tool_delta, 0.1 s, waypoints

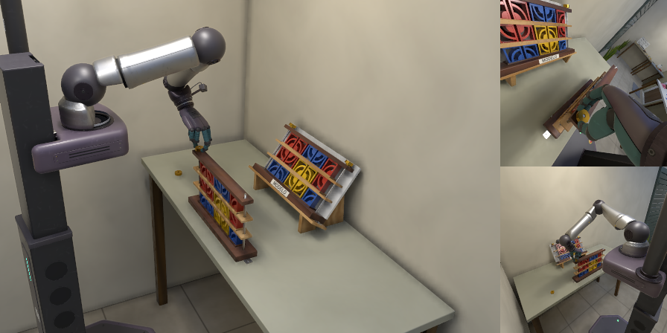R -146 735 1593, 0 100 1, 69 0 -72, 19, tips 9 32 123, 24 62 124, 8 70 126, -10 43 56, -22 41 51. Base. Camera 960, 2 45 89, 100 -4 0

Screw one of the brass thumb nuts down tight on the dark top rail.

R496500499500500499486t500500500i500499500m500499500r500500500l501499501 B500500500
